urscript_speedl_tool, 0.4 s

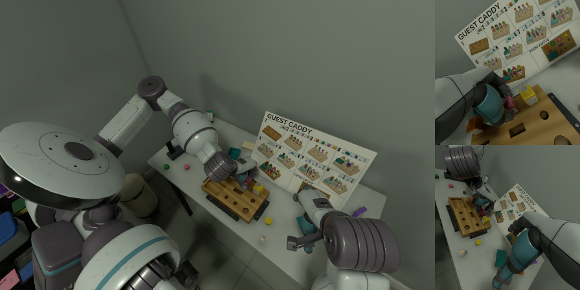R 173 600 211, -1 100 0, 10 0 99, 119, tips 21 -14 152, 30 130 154, 6 130 155. L 28 756 455, 0 100 2, -64 1 -77, 29, tips 21 -33 153, 34 -82 154, 9 -82 154. Camera 1634, -10 74 66, 99 13 0

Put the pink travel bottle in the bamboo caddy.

speedl(in_tool([0.000, 0.000, 0.000, 0.00, 0.00, 0.00]), a=5) # right
rq_move(0) # right
set_thumb([0.000, 0.000, 0.000]) # right
set_index([0.000, 0.000, 0.000]) # right
set_middle([0.000, 0.000, 0.000]) # right
speedl(in_tool([0.000, -0.001, 0.007, 0.00, 0.00, 0.00]), a=5) # left
rq_move(226) # left
set_thumb([0.000, 0.000, 0.000]) # left
set_index([0.000, 0.000, 0.000]) # left
set_middle([0.000, 0.000, 0.000]) # left
